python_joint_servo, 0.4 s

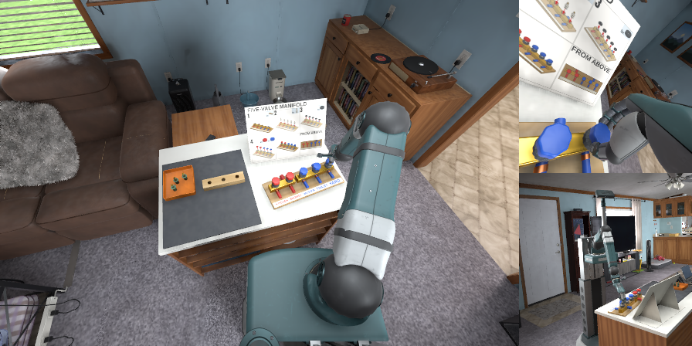R joints 19 61 94 -12 0, 644 -182 908, 0 0 -100, 95 -32 0, 32, tips 15 25 124, 24 72 125, 6 72 125. Torso joints 802. Base. Head 0 56. Camera 11 173 1746, 56 0 -83, 0 -100 0
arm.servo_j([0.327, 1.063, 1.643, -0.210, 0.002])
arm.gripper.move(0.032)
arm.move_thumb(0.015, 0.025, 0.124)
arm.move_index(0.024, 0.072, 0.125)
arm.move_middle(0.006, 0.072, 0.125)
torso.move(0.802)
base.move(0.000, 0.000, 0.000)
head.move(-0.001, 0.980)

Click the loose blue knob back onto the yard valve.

arm.servo_j([0.327, 1.041, 1.655, -0.200, 0.002])
arm.gripper.move(0.040)
arm.move_thumb(0.015, 0.019, 0.124)
arm.move_index(0.024, 0.075, 0.125)
arm.move_middle(0.006, 0.074, 0.125)
head.move(-0.004, 0.980)
